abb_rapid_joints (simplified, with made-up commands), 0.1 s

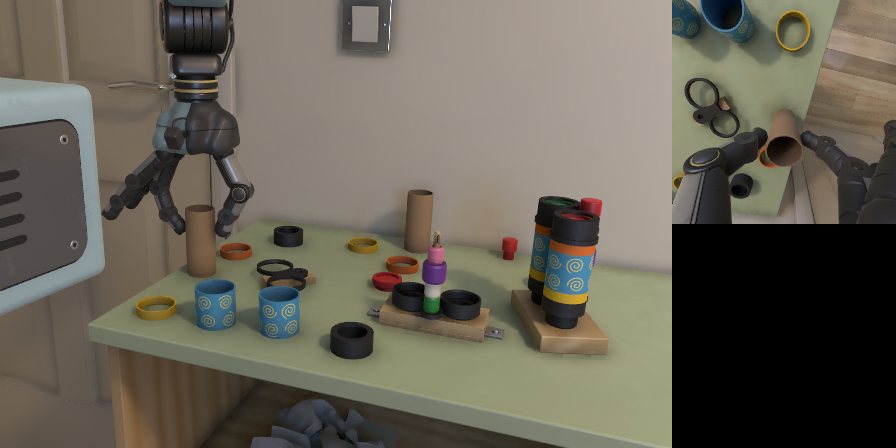R joints -5 53 23 98 -32 35 -60, 701 248 861, 0 0 -100, -28 96 0, 43, tips 0 -34 176, 30 124 157, 0 32 178, -30 124 157. Torso joints 583. Camera -14 -318 1144, 86 42 -30, 44 -90 3
MoveAbsJ [-4.8,52.7,22.6,98.4,-32.0,35.4,-60.3], v10, fine, tool0;
g_MoveTo 43.0;
Set_thumb [0.0,-34.3,176.1];
Set_index [30.3,124.3,156.9];
Set_middle [0.0,32.0,178.1];
Set_ring [-30.3,124.3,157.0];
Set_torso [582.5];

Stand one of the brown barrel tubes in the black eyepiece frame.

MoveAbsJ [-4.8,52.7,22.6,98.5,-32.0,35.4,-60.2], v10, fine, tool0;
g_MoveTo 24.1;
Set_thumb [0.0,-30.1,176.2];
Set_index [30.3,124.4,156.8];
Set_middle [0.0,28.5,178.1];
Set_ring [-30.3,124.4,156.9];
